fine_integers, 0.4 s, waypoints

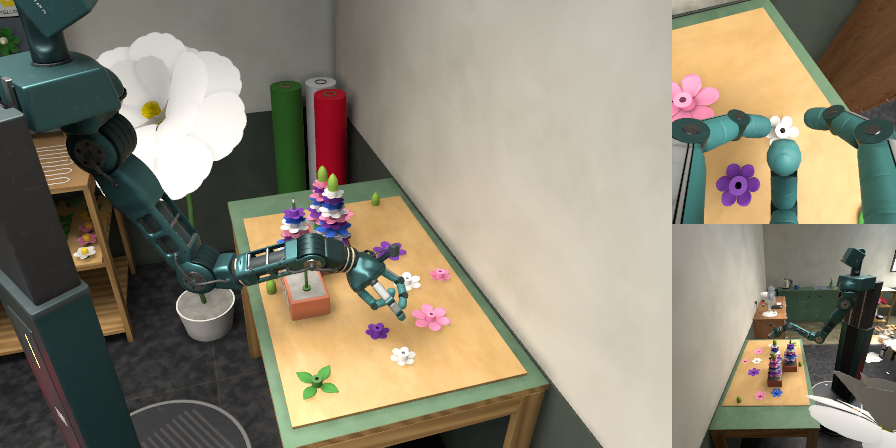R 430 -488 877, 15 -71 -69, -99 -6 -15, 32, tips 0 -22 145, 25 15 152, 19 -11 99. Base. Camera -346 -1027 1731, 61 57 -55, 68 -74 -1
42992,-48757,87691,18012,-18036,9154,3182,0,-2188,14454,2543,1468,15214,1851,-1069,9914,0,0,0

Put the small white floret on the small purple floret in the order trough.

41933,-50846,80150,17909,-18282,9346,3223,0,-2235,14429,2577,1430,15209,1860,-1031,9914,19,0,-1
